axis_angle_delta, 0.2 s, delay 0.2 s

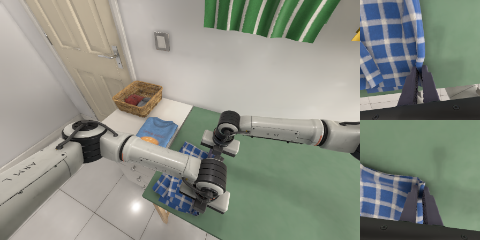R 449 -144 796, 8 2 -100, -40 -91 -5, 11. L 270 -63 797, 1 2 -100, -41 -91 -2, 10. Base. Head 0 45. Camera 150 0 1343, 71 0 -71, 0 -100 0

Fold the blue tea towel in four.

right position: 0.2 0.0 -0.3; rotation: -0.87 0.49 -0.06 0.5; gripper: 0.4
left position: 0.2 0.6 -0.3; rotation: 1.00 0.05 0.02 0.5; gripper: 0.5
base: 0.0 0.0 0.0
